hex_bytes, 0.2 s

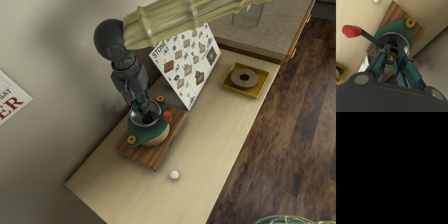R -139 455 357, 1 100 1, -98 1 19, 21. Camera 675, -9 82 57, 99 12 0

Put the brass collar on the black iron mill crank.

7FA7F5800800800800A8E
